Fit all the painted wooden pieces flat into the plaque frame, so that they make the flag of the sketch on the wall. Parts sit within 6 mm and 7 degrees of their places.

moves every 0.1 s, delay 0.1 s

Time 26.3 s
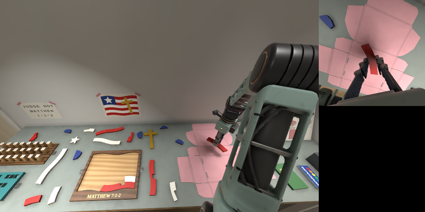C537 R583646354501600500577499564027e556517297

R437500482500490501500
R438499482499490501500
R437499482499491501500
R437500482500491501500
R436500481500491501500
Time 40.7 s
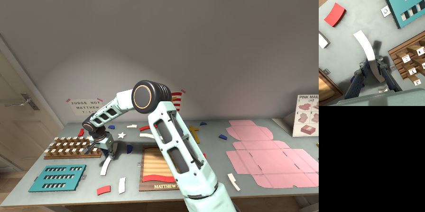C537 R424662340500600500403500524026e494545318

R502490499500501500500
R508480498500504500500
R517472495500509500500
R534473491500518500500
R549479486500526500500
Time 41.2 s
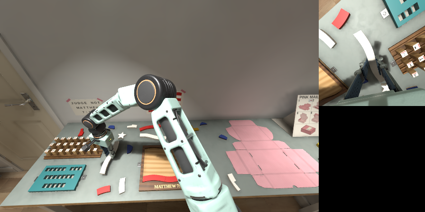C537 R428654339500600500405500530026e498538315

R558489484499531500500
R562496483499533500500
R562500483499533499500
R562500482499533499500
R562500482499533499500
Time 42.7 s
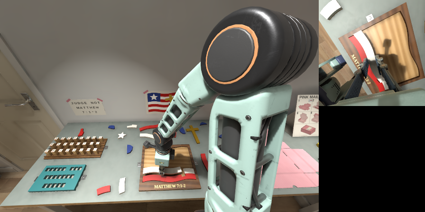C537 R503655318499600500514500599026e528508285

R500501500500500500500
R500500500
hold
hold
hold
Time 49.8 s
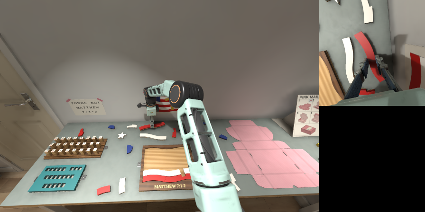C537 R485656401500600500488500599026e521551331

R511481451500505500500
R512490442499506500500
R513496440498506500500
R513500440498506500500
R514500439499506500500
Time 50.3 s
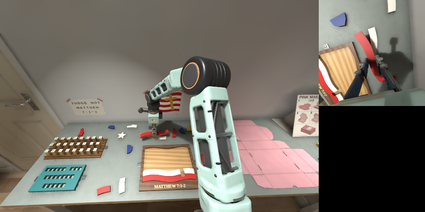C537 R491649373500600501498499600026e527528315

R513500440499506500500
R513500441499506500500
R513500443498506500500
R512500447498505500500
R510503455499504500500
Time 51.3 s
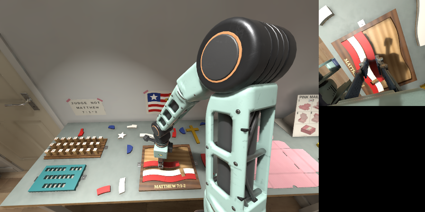C537 R502655327500600500515500599026e528510290

R500502499
hold
R500500500
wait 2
R499501500
R499503499
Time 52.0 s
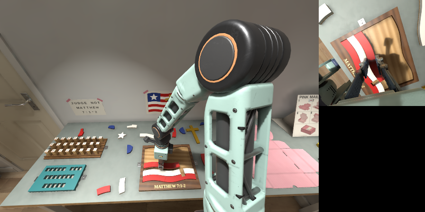C537 R502656326500600500515500599026e528510291

R500505499
R500505500
R500505500
R500505500
R499504498
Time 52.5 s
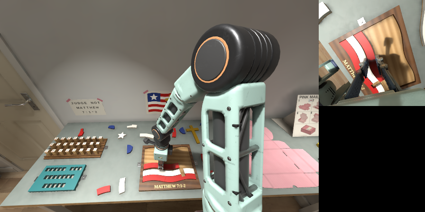C537 R502659326500600500515500599026e527512293

R498502496
R498501496
hold
hold
R500500500
hold
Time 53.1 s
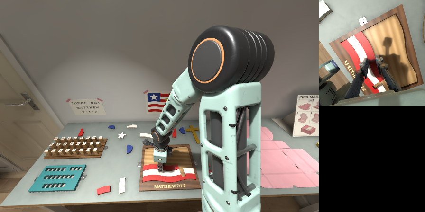C537 R501660325500600500515500599026e526512294

hold
R500500500500500500510
R500500500500500500504
hold
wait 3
R499497503500501500512
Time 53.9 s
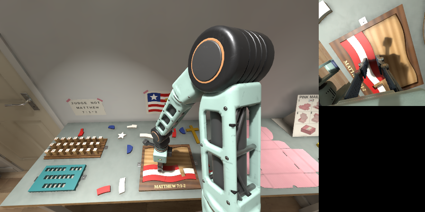C537 R501660325500600500515500599030e526512294

R498492508
R495486523500502500500
R492484539500503500500
R488488553500504500500
R485494562500505500500
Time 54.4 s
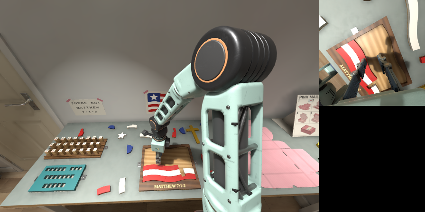C537 R498654337500600500518500598042e527512294

R484499565500506500500
R485501563500506500500
R487501559501505500500
R488503552502504500500
R491506538502503500500
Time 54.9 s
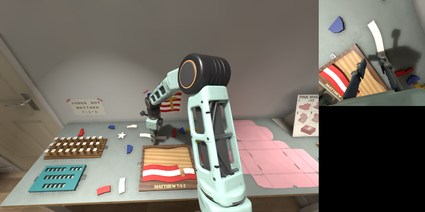C537 R490653371500600499528501596042e524525312

R494509524501502500500
R498507512
R499504504
hold
hold
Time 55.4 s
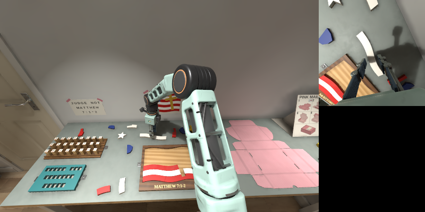C537 R488656380500600500530500595042e522533320

hold
hold
hold
R499506500
R497512500
R497513500
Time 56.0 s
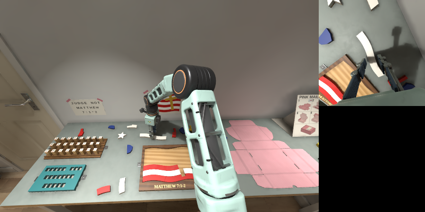C537 R487658380500600500530500595042e522534320

R499511500
R500507500
hold
hold
R500500499500500500474
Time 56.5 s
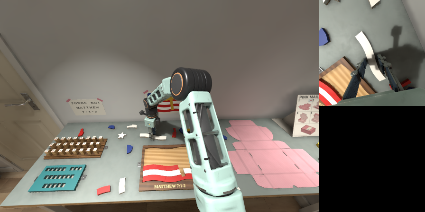C537 R487662380500600500530500595042e521536322

hold
R500500500
hold
hold
hold
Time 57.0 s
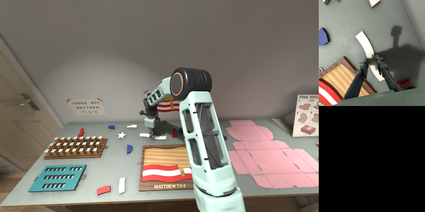C537 R487662380500600500530500595026e521536322

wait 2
R500496500
R500491500500501500500
R501482497500506500500
R502476493500512500500
R504478487500522500500
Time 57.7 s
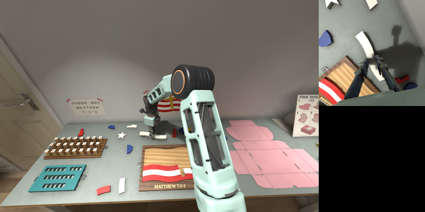C537 R487656379500600500536500593026e521534320

R506486482500532500500
R506493479500538500500
R506498478499539500500
R507500478499540500500
R507500479499540500500
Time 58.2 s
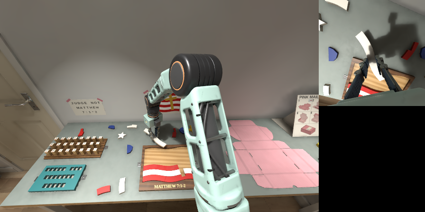C537 R490651369500600500585500553026e518524310

R507499479500540500500
R507500478500539499500
R506500478500539499500
R506500479500539500500
R507500479500540500500
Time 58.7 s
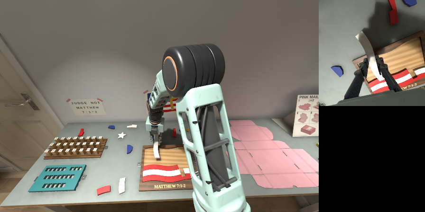C537 R494651357500600501598500481026e514518301

R507500478500540500500
R506499478500540500500
R507499478500539500500
R507500479499540500500
R507500479499539500500
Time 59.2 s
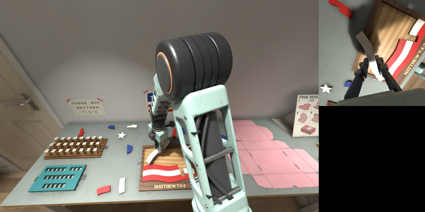C537 R497651345500600500558500419026e511514292

R506500480500537499500
R506500480500535499500
R505502484500529500500
R504505488500523500500
R502509491500516500500
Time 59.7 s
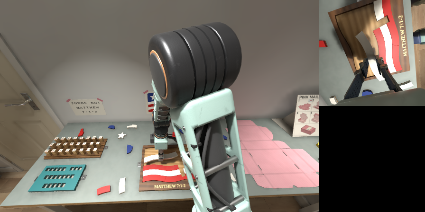C537 R500652335500600500498500400026e509511285

R502512494500510500500
R501510498500505500500
R500506499
hold
R500501500500500500500
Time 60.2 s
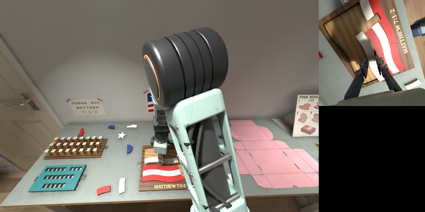C537 R501656333500600500485500401026e507513286

hold
R500500500
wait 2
R499501500
R498502499
R497503499
R498505500
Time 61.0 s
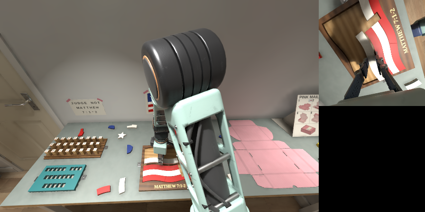C537 R501657333500600500485500401026e506513287

R499506500
R500505500
R499503498
R498501496
R498501496
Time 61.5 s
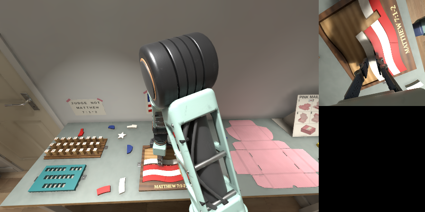C537 R500659333500600500485500401026e505514288

hold
hold
hold
R500500500500500500510
hold
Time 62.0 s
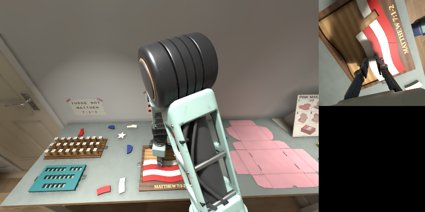C537 R499660332500600500485500401026e505514288

hold
hold
hold
R500500501500500500492
hold
hold
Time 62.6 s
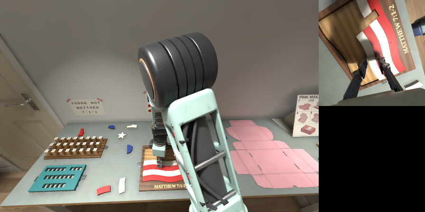C537 R499660332500600500485500401034e505514288

hold
hold
R497497498500499500514
R491492495500498500500
R475485489500496500500
R459481482500493500500
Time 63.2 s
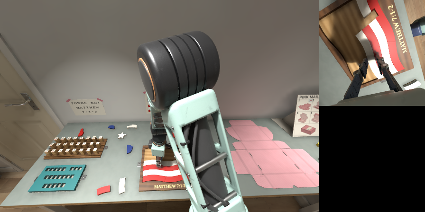C537 R498658331500600500486500401035e505513286

R446485476500491500500
R439493473500489500500
R437498472500489500500
R435500470500489500500
R435500470500489501500
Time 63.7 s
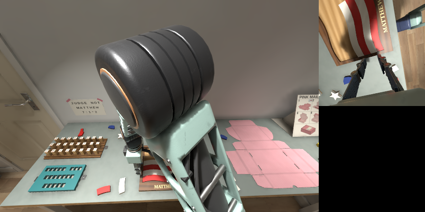C537 R469652318501600500503500400042e497512273

R437501471500489501500
R442502474500490501500
R448504476499491501500
R460508482499493501500
R475510489500495501500
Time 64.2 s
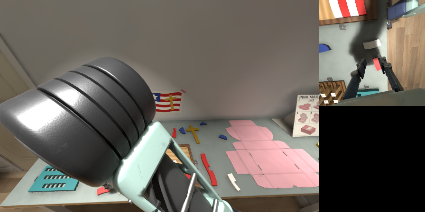C537 R437653302501600500523500403042e483518266

R488508494
R496505498
hold
hold
hold
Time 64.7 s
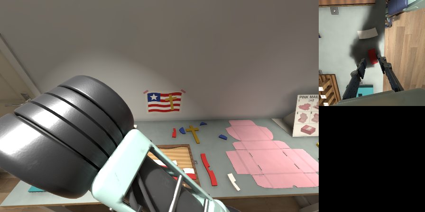C537 R429656299500600500527500404042e478522266

R500500500
hold
hold
R501506498
R502512497500499500500
R502514497
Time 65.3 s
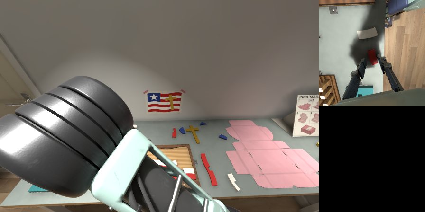C537 R430658298500600500527500404042e478522266

R501512499
R500508499
R500503500
hold
R500500500500500500474
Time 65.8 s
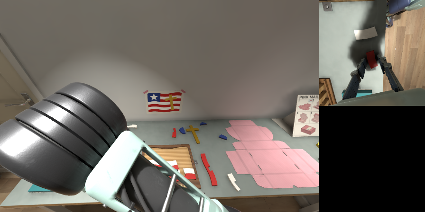C537 R430662298500600500528500404042e475524267

hold
hold
hold
hold
hold
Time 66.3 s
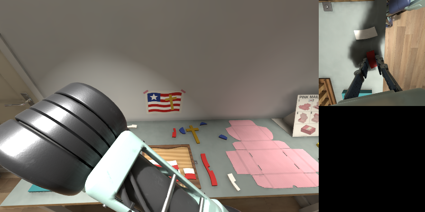C537 R430662298500600500528500404027e475524267

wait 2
R500496501
R502490501
R509480502500501500500
R519472505500502500500
R535471510500503500500
R550477515500504499500
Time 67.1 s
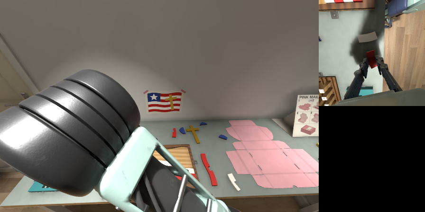C537 R434654299500600500527501404027e482519266

R558487516499504499500
R561495517499504499500
R562499517500505499500
R563500517500505499500
R562500516500504499500
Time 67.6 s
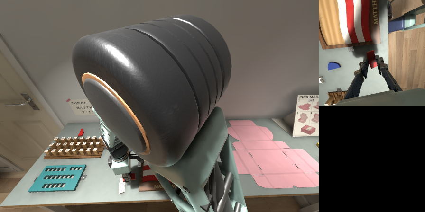C537 R465648308499600500519500402027e501509268

R561500517500505499500
R563500517500505499500
R561500517500505499500
R562500517500505498500
R562500517500504498500
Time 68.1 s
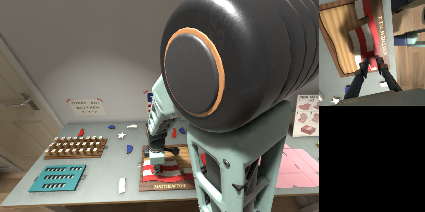C537 R498648317499600500510500400027e515505271

R559501517500504499500
R555502516500504499500
R547507514500504499500
R537512511501503499500
R526517507500502498500
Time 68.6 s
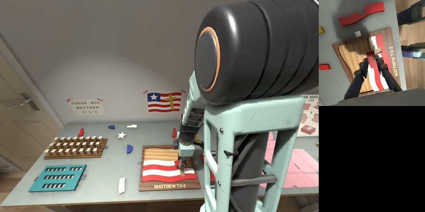C537 R529649326499600500502500400027e522506279

R517518505500501499500
R508514503
R503507501
R500502500
hold
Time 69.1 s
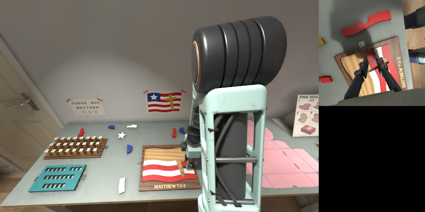C537 R537656328500600500500500400027e523510289

hold
R500500500
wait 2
R500501501
R500503502
R500504502
R500505500
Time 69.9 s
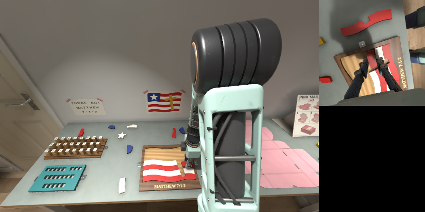C537 R537657329500600500500500400027e523510290

R500505500
R501505499
R502503498
R503501496
hold
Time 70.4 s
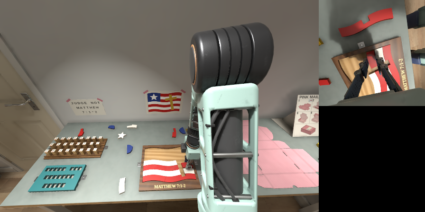C537 R538660328500600500500500400027e523512292

R500501500
hold
hold
hold
R500500500500500500510
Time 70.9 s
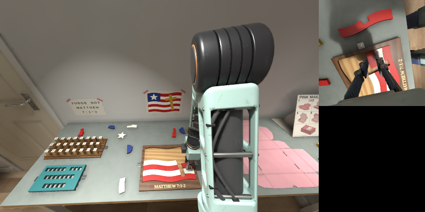C537 R538660328500600500500500400027e524512292

R500500500500500500504
hold
hold
hold
hold
R501496502500500500524
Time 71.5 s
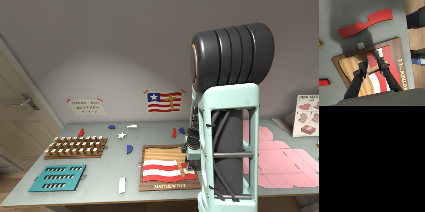C537 R538660328500600500500500400031e524512292

R504491507
R511484519500499500500
R519480533500498500500
R527483545500498499500
R530491550500497499500
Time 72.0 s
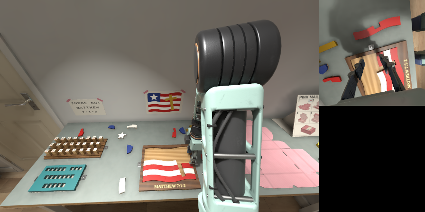C537 R544652339500600500502500400055e524511291

R532497554500497500500
R532500555500497500500
R531501553500497500500
R531501553501497499500
R532501554501497499500
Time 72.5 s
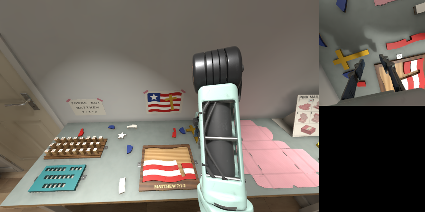C537 R561651368500600499508499400055e529522309

R531500554501497500500
R532500555502497500500
R531501554502497500500
R530503551501497499500
R527506546501497499500
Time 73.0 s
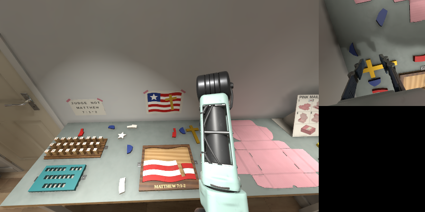C537 R578651397500600499514499401055e540541326

R520509535
R513512524502499500500
R506510514
R503506506
hold
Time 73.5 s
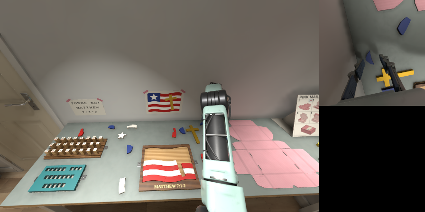C537 R586656411501600499517499401055e550562335

hold
hold
hold
hold
R498506501500499500500
R497512501
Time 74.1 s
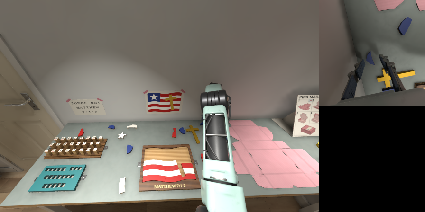C537 R586656412501600500517500401055e550562335

R497514501
R499511501
R499506500
R500503500
hold
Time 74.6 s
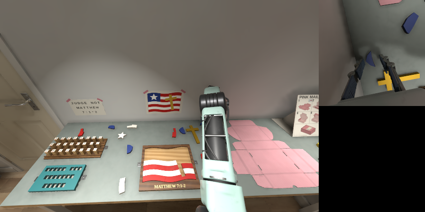C537 R585661412501600500517500402055e550565336

R500501500500500500460
R500500500500500500460
R500500500500500500460
hold
hold
hold
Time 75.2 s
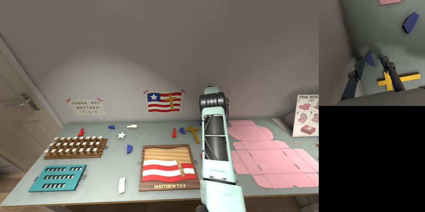C537 R585662412501600500517500402055e550565336

R500500500500500500461
hold
hold
hold
hold
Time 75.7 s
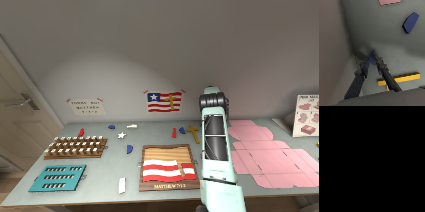C537 R585662412501600500517500402024e550565336

hold
R500496500
R498490499
R491480494
R482471487
R467470476500501500500
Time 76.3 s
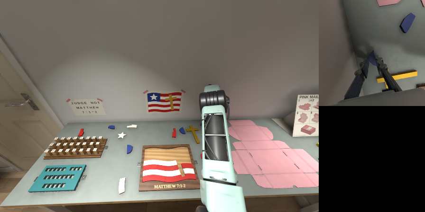C537 R583657411501600500517500402024e548560335

R454476467500502500500
R446486461499502500500
R445495460498502500500
R445500460498503500500
R445500460499503500500
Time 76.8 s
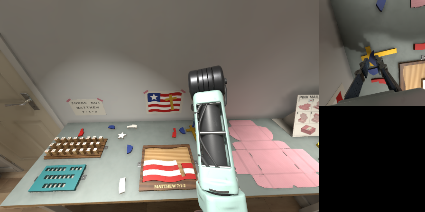C537 R559647393501600501514501401024e530535321

R445500460
R444500459499502501500
R445500460499503501500
R445500461
R444500460500502500500
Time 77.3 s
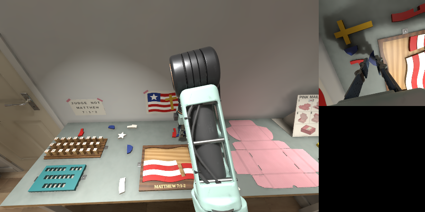C537 R529647371501600501509501400024e516521305

R446500461500503500500
R447500462499503501500
R451501465499502501500
R458507470
R466513476500501501500
